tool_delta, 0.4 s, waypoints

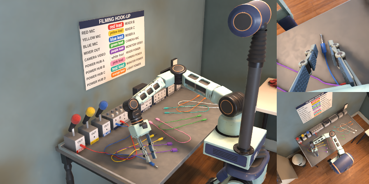R 39 850 1181, 34 86 -37, -74 0 -67, 32. Base. Camera 899, -1 39 92, 100 3 0

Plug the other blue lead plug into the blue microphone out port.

R487500524498500503500 B500500500
